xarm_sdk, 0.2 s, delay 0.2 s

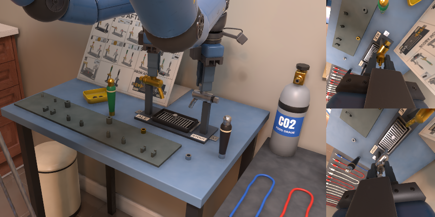R 641 -90 1002, 0 0 -100, 66 75 0, 25. L 642 80 1003, 0 0 -100, 93 38 0, 25. Base. Camera -143 -435 1360, 76 46 -46, 54 -84 4
right.set_servo_cartesian([641.5, -89.6, 1002.0, -179.9, -0.2, 138.7])
right.set_gripper_position(230)
left.set_servo_cartesian([641.9, 80.1, 1003.0, 180.0, -0.3, 112.1])
left.set_gripper_position(228)
base.move(0.0, 0.0, 0.0)

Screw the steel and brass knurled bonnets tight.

right.set_servo_cartesian([641.6, -89.5, 1002.6, -179.9, -0.2, 83.8])
right.set_gripper_position(0)
left.set_servo_cartesian([641.5, 79.7, 1002.8, 180.2, -0.1, 57.7])
left.set_gripper_position(0)
